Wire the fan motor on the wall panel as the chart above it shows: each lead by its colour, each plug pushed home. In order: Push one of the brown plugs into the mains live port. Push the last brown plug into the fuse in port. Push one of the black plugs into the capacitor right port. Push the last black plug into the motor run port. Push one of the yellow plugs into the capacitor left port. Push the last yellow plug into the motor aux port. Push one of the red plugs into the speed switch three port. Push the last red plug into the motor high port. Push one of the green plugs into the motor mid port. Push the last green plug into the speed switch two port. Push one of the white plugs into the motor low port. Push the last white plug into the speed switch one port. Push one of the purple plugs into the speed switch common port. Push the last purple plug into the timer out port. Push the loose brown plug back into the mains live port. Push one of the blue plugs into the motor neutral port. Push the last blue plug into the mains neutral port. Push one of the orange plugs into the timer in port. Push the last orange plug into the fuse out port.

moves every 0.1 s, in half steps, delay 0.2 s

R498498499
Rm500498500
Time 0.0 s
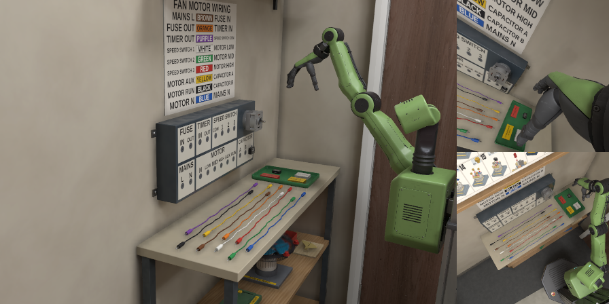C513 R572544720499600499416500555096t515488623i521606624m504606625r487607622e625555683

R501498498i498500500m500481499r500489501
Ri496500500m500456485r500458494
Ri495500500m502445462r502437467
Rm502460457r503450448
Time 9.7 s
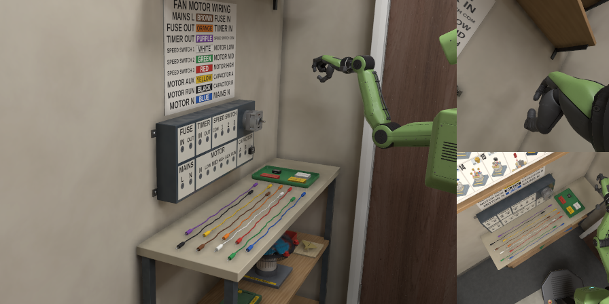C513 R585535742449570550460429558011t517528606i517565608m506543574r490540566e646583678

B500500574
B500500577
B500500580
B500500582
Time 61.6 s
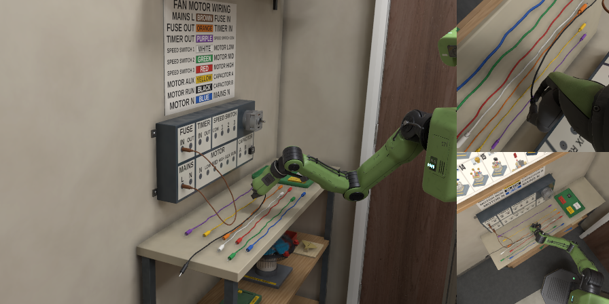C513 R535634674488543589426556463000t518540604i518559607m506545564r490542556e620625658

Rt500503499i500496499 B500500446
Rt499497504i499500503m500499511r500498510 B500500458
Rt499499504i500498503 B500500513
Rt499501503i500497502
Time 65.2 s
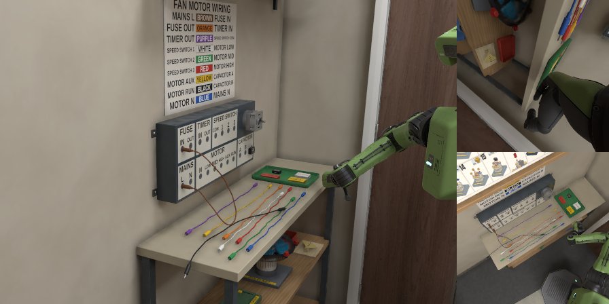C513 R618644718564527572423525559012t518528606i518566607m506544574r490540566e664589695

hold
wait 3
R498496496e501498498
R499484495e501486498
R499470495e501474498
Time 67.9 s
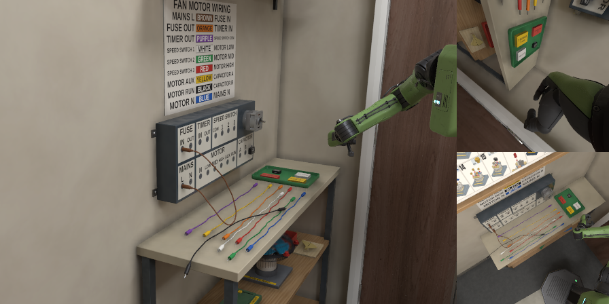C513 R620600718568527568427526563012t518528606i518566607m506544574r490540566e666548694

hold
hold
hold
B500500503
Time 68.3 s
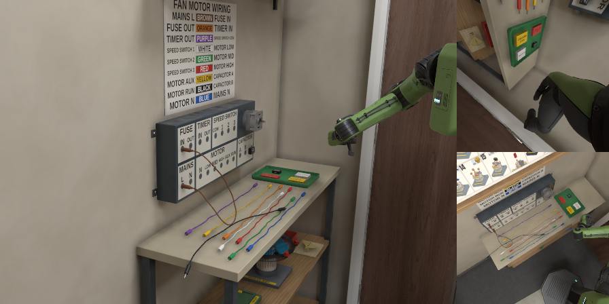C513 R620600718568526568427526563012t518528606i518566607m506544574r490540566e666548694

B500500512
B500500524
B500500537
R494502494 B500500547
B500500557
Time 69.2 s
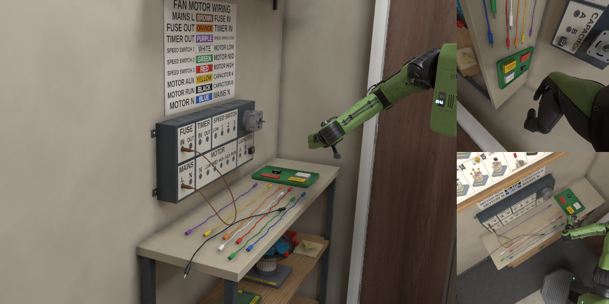C513 R590600702551526582415526546012t518528606i518566607m506544574r490540566e636548687

B500500579
R500504493 B500500577
B500500574
B500500569
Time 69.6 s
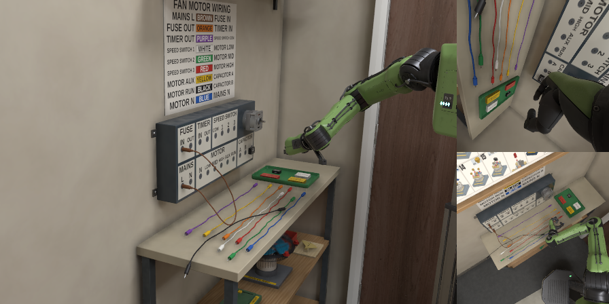C513 R562600678531526591407526525012t518528606i518566607m506544574r490540566e611548674

B500500563
B500500554
R502504497 B500500544
B500500533
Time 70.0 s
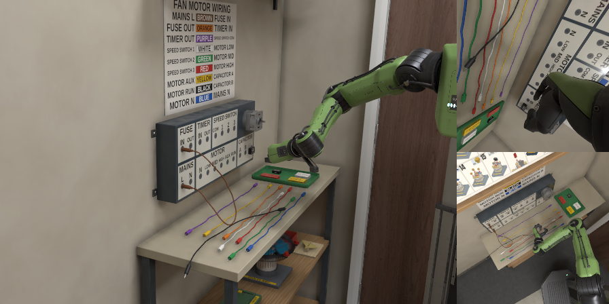C513 R545600655514526595404526507012t518528606i518566607m506544574r490540566e597548663

B500500521
hold
R504504498
hold
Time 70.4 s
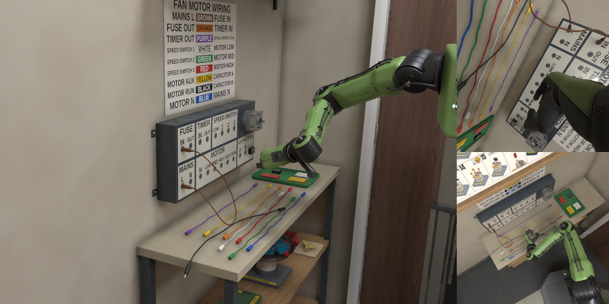C513 R537600641504526596403526497012t518528606i518566607m506544574r490540566e588548654

hold
hold
hold
R503518507497512505500
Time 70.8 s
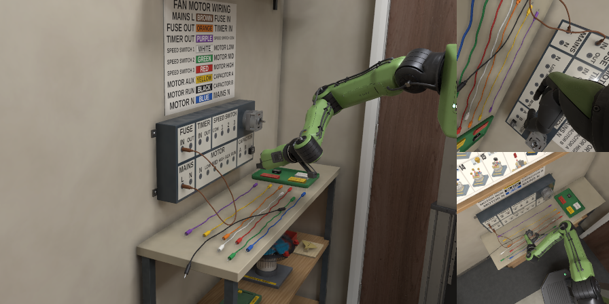C513 R538600641504526596403526497012t518528606i518566607m506544574r490540566e587548654

R507536520492524509500
R510554530488536516500
R514566534486546520500
R520574537488552521500
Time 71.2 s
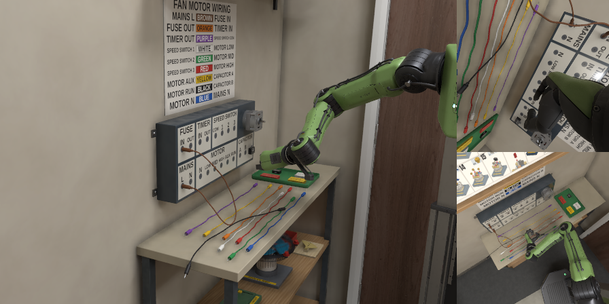C513 R538603644512529595403522505012t518528606i518566607m506544574r490540566e589551654

R525576536489554522500
R527576533493556524500
R530578527494556525500
R532580521496552523500
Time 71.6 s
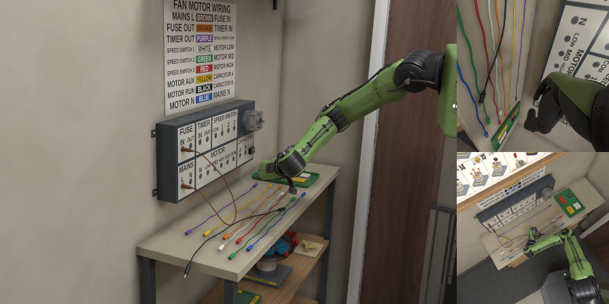C513 R543618652540541582409510540012t518528606i518566607m506544574r490540566e594563649

R529580518497544521500
R520570510493526515500
R511554502490510508500
R504528500
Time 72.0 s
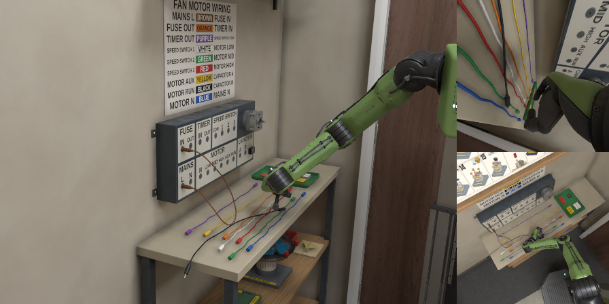C513 R551638656561553559432497573012t518528606i518566607m506544574r490540566e597576638

R501508498
hold
hold
hold
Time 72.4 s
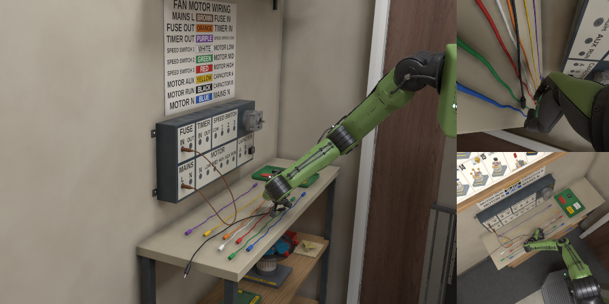C513 R551644656561556555434498575012t518528606i518566607m506544574r490540566e598577637

hold
R503512499497500501500
R501526498493500503500
R501530498493502503500
R501528498495502501500
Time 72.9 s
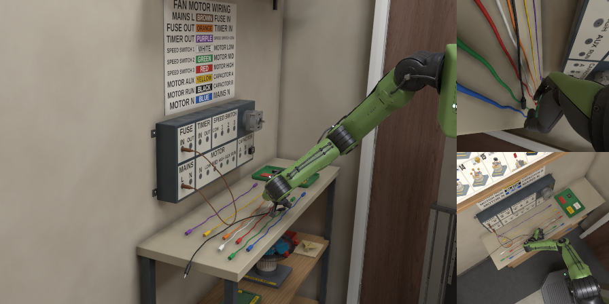C513 R551646656561558555433499575012t518528606i518566607m506544574r490540566e598578636

hold
R504504498t500503500i500496500
Rt501504501
R503500499i500495501
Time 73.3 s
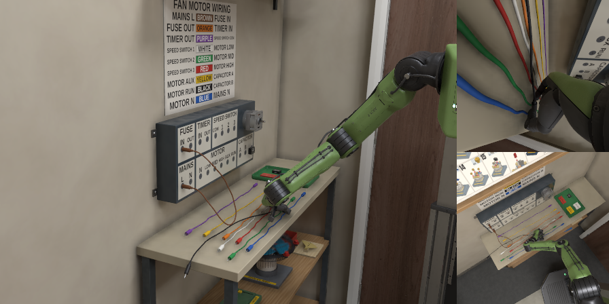C513 R551650656561560552434501575012t517528606i518566607m506544574r490540566e598579634

Rt501503500i500495500
Rt501503500i500495500
Rt502503500i501495500
Rt502504500i501495500
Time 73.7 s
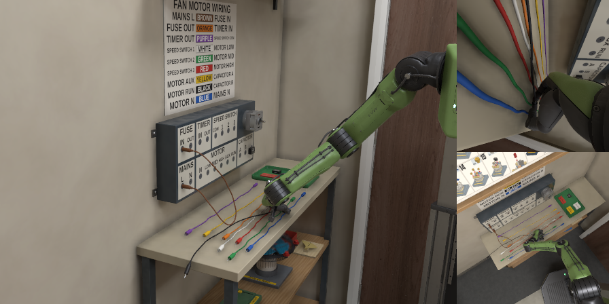C513 R551650656561560552434501575007t516530607i518561608m506544574r490540566e598579634

Rt502504500i501495500
Rt502501499i500499499
Rt502504497i501495497m500500499r500500499
R503502502500498500500t502508496i501492496m500500497r500500497
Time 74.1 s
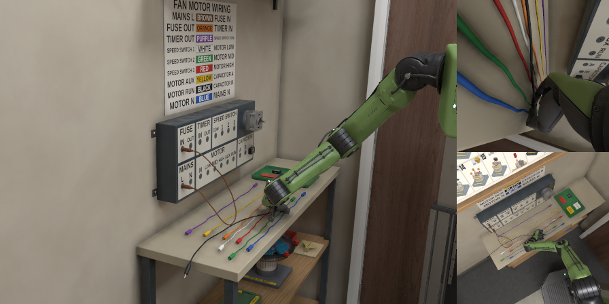C513 R551650656561560552434501575002t516532607i519556609m506544574r490540566e597579634

Rt502510496i501491495
R503496502t502509496i502491495m500500497r500500497
R503476502505500499500m500500497r500500497
R503452502510500499500t502508496i502491495m500500497
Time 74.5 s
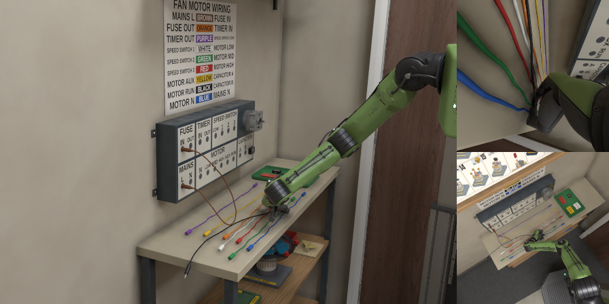C513 R551650656560561552434501575001t516534606i518556608m507544572r490540563e598579634

R503436499514500499500t502505498i500494497m500500497r500500497
R504434498514502497500t501504498i499495497m500500497r500501497
R504456498509502496500i500494497m500500497
R503482499t501506497i501493496m500500497r500501498
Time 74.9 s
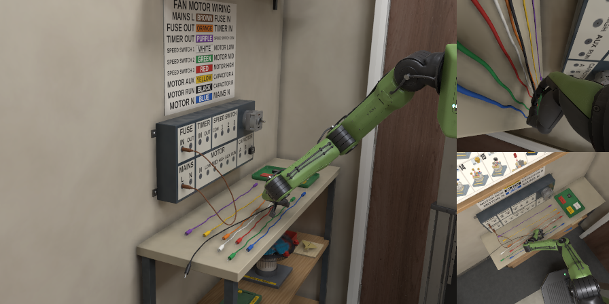C513 R551640656560556557433496575001t517534606i519556609m507544568r490540559e597576638

Rt501505498i501494497m500500497r500501498
Rt501504498m500501498r500501499
Rr500501500
R504500498500500500500
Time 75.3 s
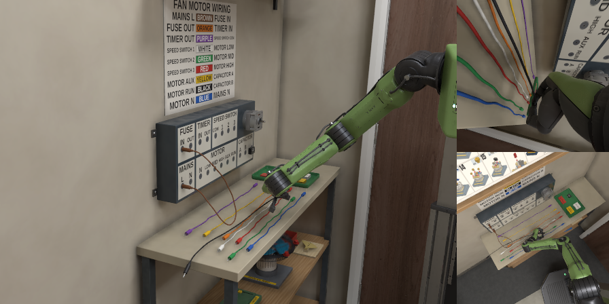C513 R551637656562553558434495575001t517534606i518556609m507544564r490542557e596575639

R505500499m500500501
R507498497
hold
hold
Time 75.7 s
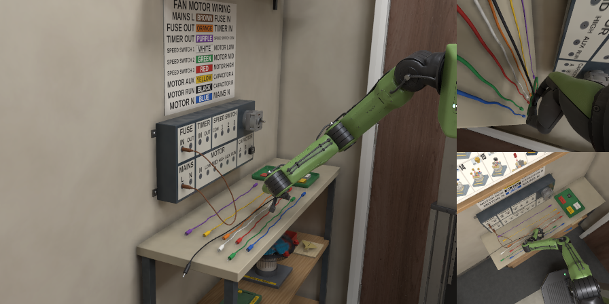C513 R551637656562553558434495575001t517534606i518556609m507545564r490542557e597575639

hold
B500500497
B500500485
R503500499 B500500467
R503500502 B500500455
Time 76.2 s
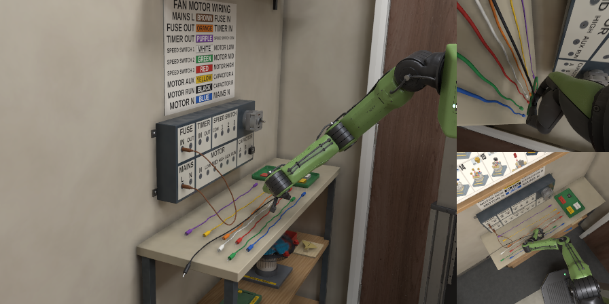C513 R551636656562553558434495575001t517534606i518556609m507545564r490542557e597575639

R505500503 B500500456
Rt499504498 B500500469
hold
R500498493
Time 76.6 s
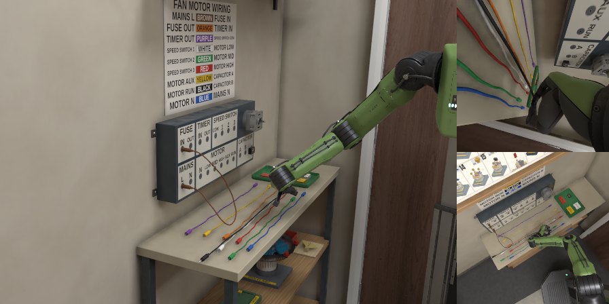C513 R561637670568553551443495582001t517534606i518556609m507545564r490542557e605575648

hold
hold
hold
hold
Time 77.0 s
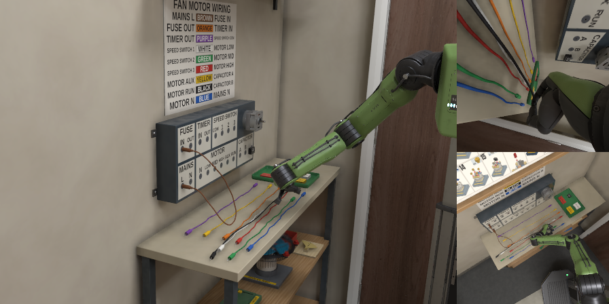C513 R563637672569553549445495583001t516534606i518556609m507545564r490542557e606575649

hold
R500492504498492487500
R497486512497482475500
R494478522493474461500
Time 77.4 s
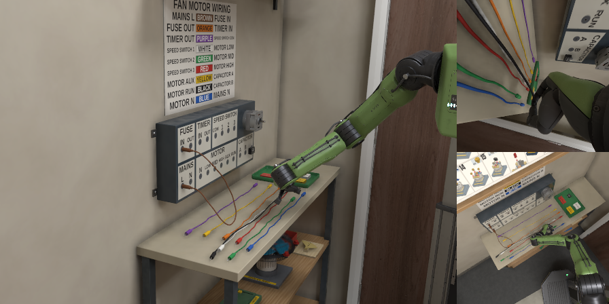C513 R563637672569553549444495583001t516534606i518556609m507545564r490542557e606575649

R493474526494468452500
R491470527494464448500
R491472527495464443500t501504498i502493496
R488472528496464444500t501505498m500500499
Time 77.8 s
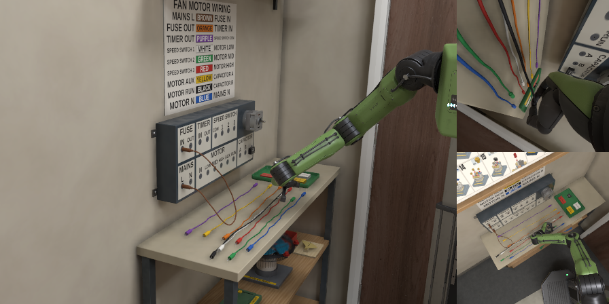C513 R562631678571533562430519569001t516534606i518556609m507545564r490542557e606571653

R489474526496464444500t501506497i502492495r500501499
R489474526499462443500t501507497i501491495
R489474526500464442500t501508496i501490494
R490476524502464443500t501507497i500491495
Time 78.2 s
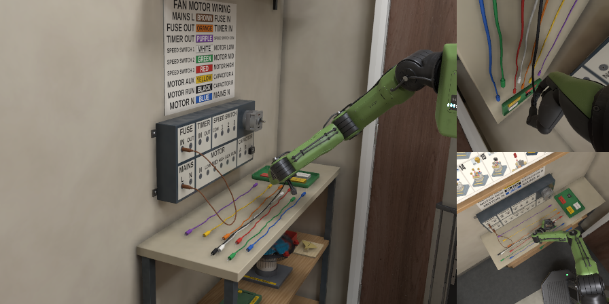C513 R559625684562511578428547551001t517534606i520556609m507545564r490543557e605568655

R488476523503464444500t500504498i499494496m500501499
R487478522503464444500t500503499i499495497
R484480523506464443500t501503499i501494496m500500501
R485480521506466443500r500499501
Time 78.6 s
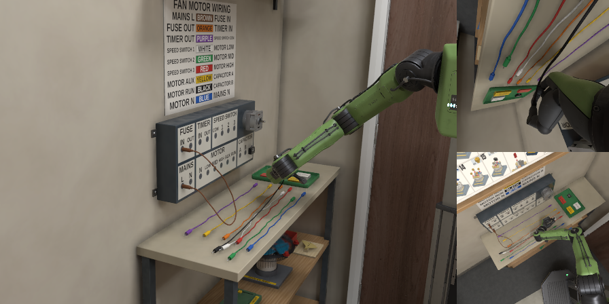C513 R554619691535486593446578532001t516534606i518556609m507545563r490543556e606563660

R485482521509466442500
R485482521511466443500
R483482520511464443500
R482484522513466443500
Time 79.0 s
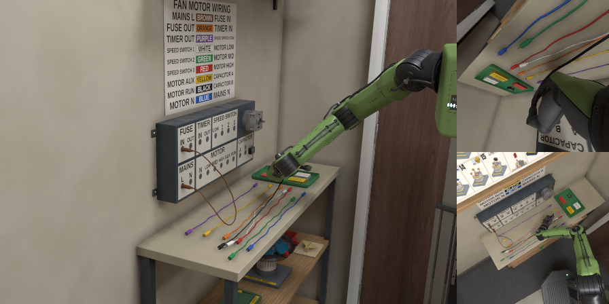C513 R550615695505474597472592526001t517534606i518556609m507545564r490542557e606561662

R479484523515466444500
R470486526515466444500
R461488530515468448500
R452490534508478463500
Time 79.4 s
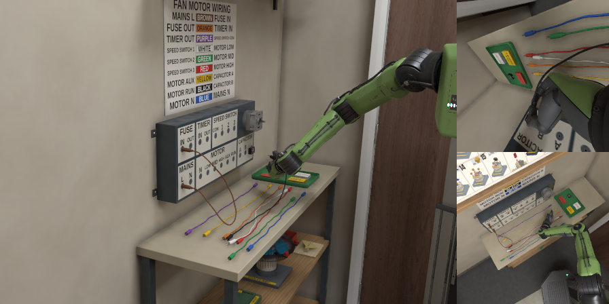C513 R544612700469471591505595532001t517534607i518556609m507545564r490542557e606556665

R444492534502486480500
R449492527498494492500t500504498
R461494518495498497500t500505498i501493496
R481496508t500506497i502492495m500500499r500501499
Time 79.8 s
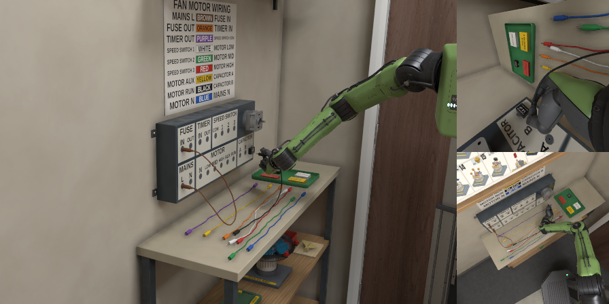C513 R532611707446478581525588541001t517534607i518556609m507545564r490542557e604554665

R499494502i502491495
Rt500504498i501494496
Rt501503499
Rm500500501r500500501
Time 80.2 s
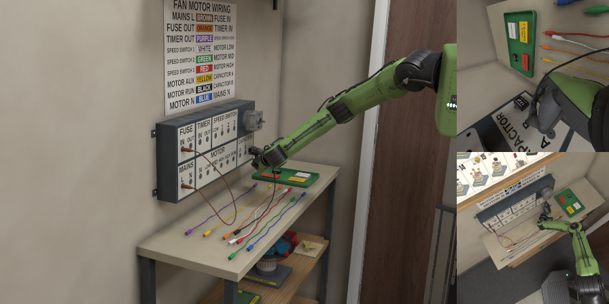C513 R526611710445480581526588539001t516534606i519556609m507545563r490543556e601556662

R504494498
R504494498500496500500t500503498r500499501
R504494498499494497500
R500494500499494497500
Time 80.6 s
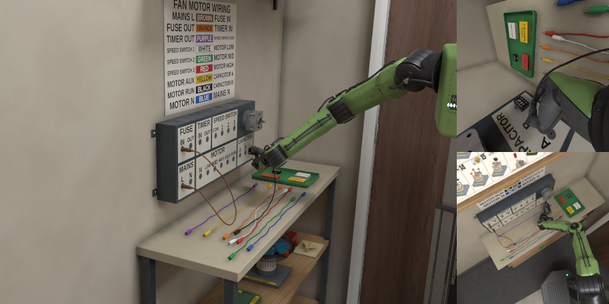C513 R526611710445480581526589539001t517534606i518556609m507545564r490543557e601556662

R493494503
R492494505497498501500
R495494501
R496494502497500501500
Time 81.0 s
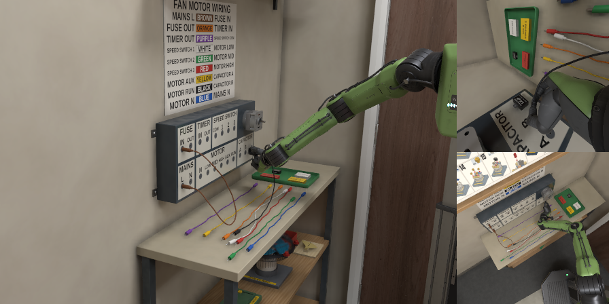C513 R525611711442481579525588539001t517534606i518556609m507545564r490542557e601555663

R499494502
R500492500
R500494500t500505498i502493496
Ri502492496m500500499r500501499
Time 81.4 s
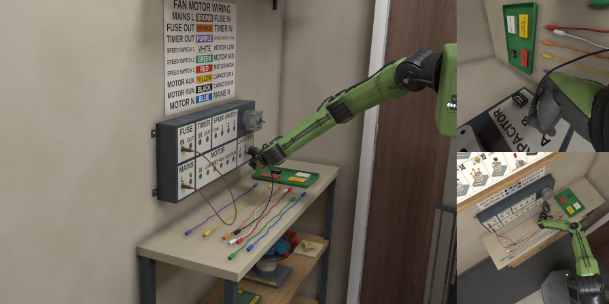C513 R523612712442482580524589538001t517534606i518556608m507545564r490542557e600556662

Rt500506497i502491495
Rt500507497
Rt501513494i502486491m500500501
Rt502519489i503481486
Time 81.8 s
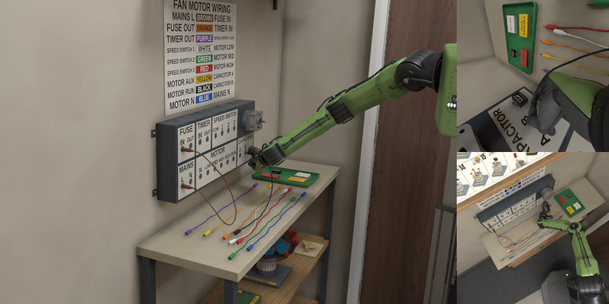C513 R522612712442482579525589538001t517534606i520556608m507545563r490543556e600556662

Rt503520488i504480485m499500500
Rt503520488m500500499
R500494500499500502500
R498494503
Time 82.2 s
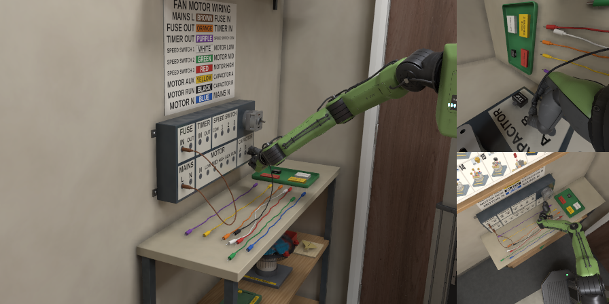C513 R522612712442482580525589538001t516534606i519556609m506545564r490543556e600556662

R495494504
R492494505497500501500
hold
hold
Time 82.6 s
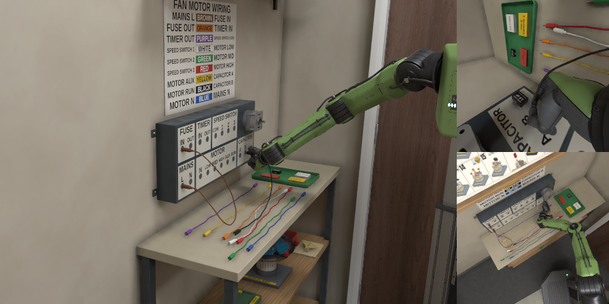C513 R522611712442482580524590537001t516534606i518556609m507545563r490543556e600556661

hold
R500494500501500498500
R503494499
hold
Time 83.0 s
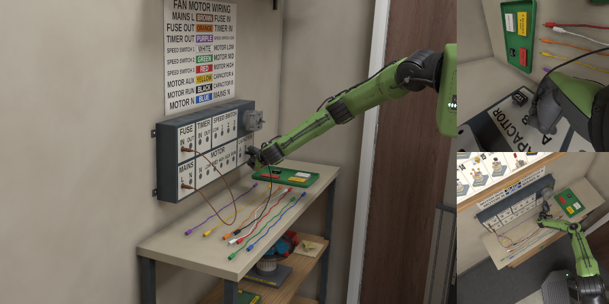C513 R521612712442482580523590537001t516534606i518556609m507545563r490543556e600556661

hold
Rt502516491i503484489
Rt501506498i501494497
Rt500499500i500501500
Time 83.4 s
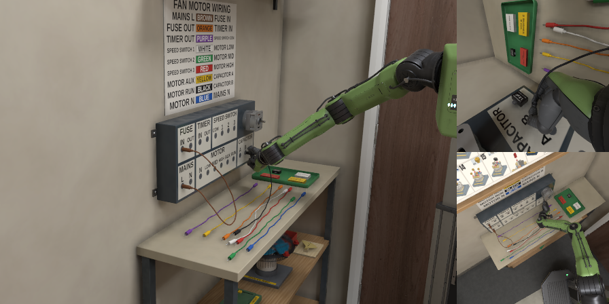C513 R521612712442482580524590537001t516534606i518556609m507545563r490543556e600556661

Rt500497500i499502500
Rt500496502i499504500
Rt500495502i499504500
Rt501497500i500506500m500499505r500498504
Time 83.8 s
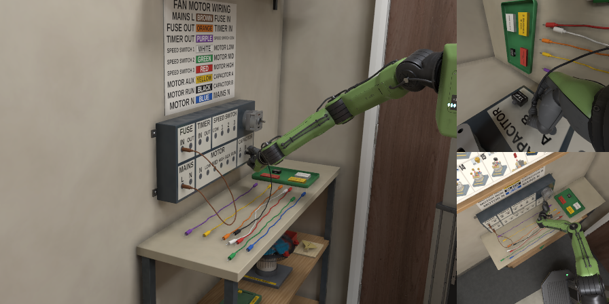C513 R521612712442483580524590537003t516533606i519557609m507545563r490543556e600556661

Rt501501498m500498507r500499505
Rt501502499i500502499m500498507r500499505
R509494493m500500506r500499505
R512494491t501504500i500495499m500501505r500498505
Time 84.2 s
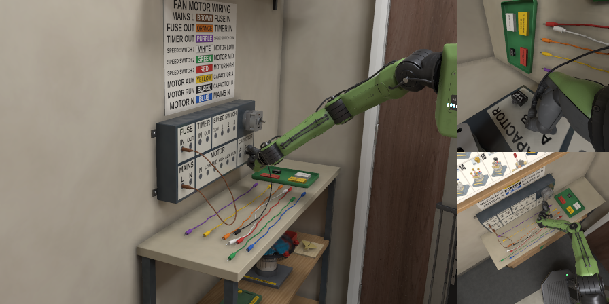C513 R521612712442483580524590537009t516529607i518563609m507543567r490542560e599556661

R511494493t501505500
Ri500495500
Ri500495500
Rt500497500i500499500
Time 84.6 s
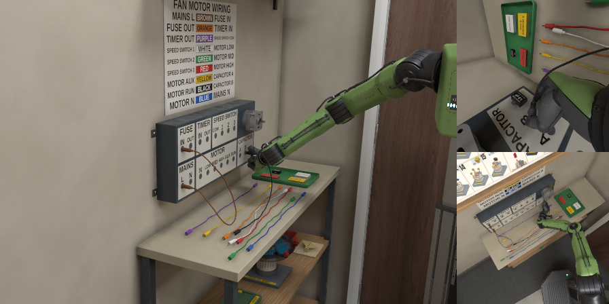C513 R522612711442482580524590537003t517533607i518560608m507543574r490540565e600556661

Rt500505496i501494496m500500498r500500499
Rt502513492i503488492m500500497r500500497
Rt503519488i504483488m500500497
Rm500500497r500500497
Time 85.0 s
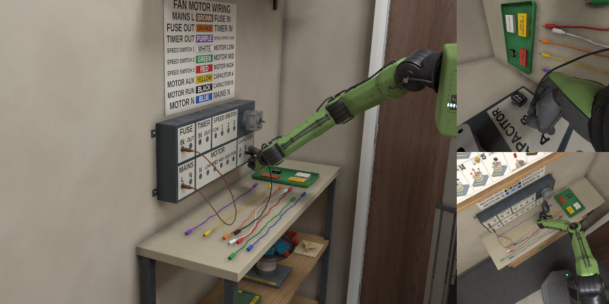C513 R522612711442482580524590537002t518534606i518557607m507544574r490540566e600556661

Rt502520488i504482488m500500497r500500497
R505492499m500500497
R502492501m500500497r500500497
R495492504497500501500m500500497r500501497
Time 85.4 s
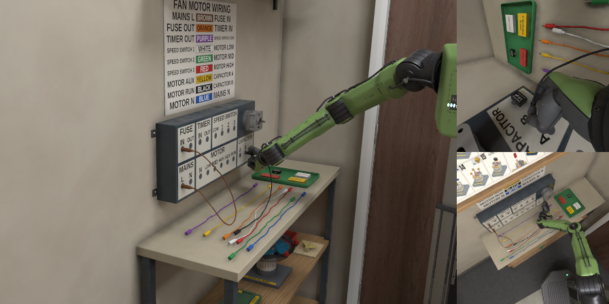C513 R522612711442482580524590537000t518535606i519557607m507544569r490540561e600556661

R489494507
R483494509496500502500m500500497r500501498
R482494510
R481494512497500501500
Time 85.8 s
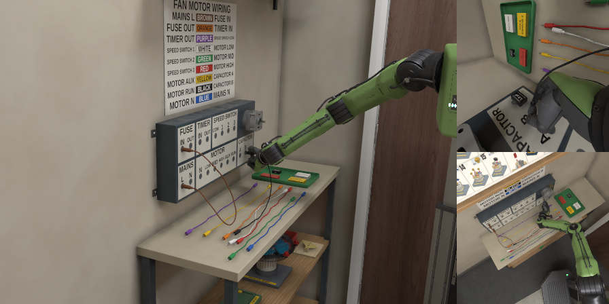C513 R521612712443483580524590536000t518535606i519557607m507544566r490541558e599557660

R488494509m500501498r500501499
R491492507
R497492505
R501492503501498498500
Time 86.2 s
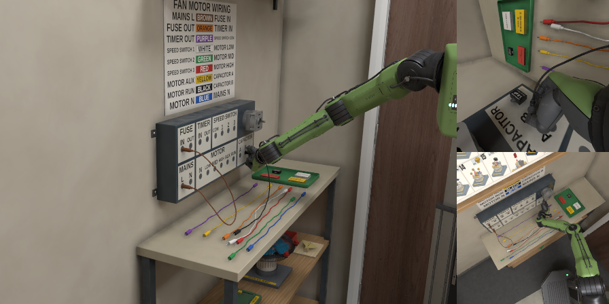C513 R519612712443484581523591535001t519535605i519557607m507544564r490542557e598558659

hold
R501492503500500500500
hold
hold
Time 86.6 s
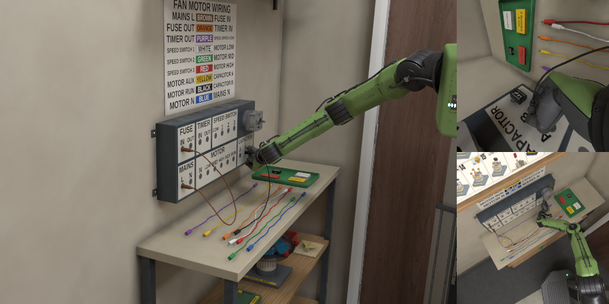C513 R519612712442483580523591535001t519535606i519557607m507545562r490542556e599557660

R504492500
R508492498t501515492i503486492r500501500
Rt500505497i501495497
R508492498500500500500t500499500i500501500r500499500
Rt500497500i500502499r500499500
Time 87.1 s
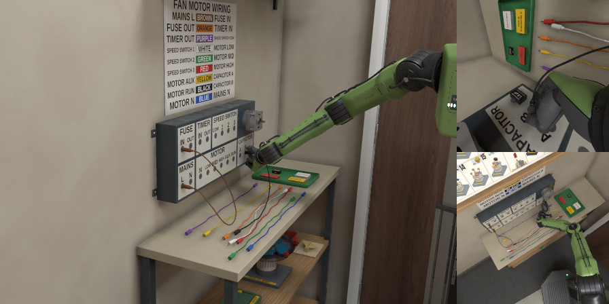C513 R520612712442483580523591536001t519535606i519557607m507545562r490542556e599557660

Rt500496500i499504500
hold
Ri499503500m500500501r500500501
Ri500502500m500499506r500499505
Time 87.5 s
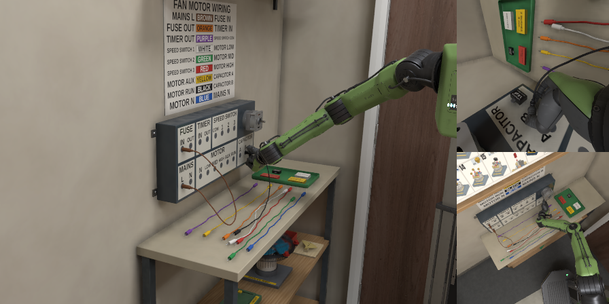C513 R520612712442483580523591536006t518532606i518560607m507545562r490542556e599556661

R509494493t499497500i499504500r500499505
R517498480501502498500m499500506r500499506
R527504463m499500506r500499505
R542504453501502498500m500500505
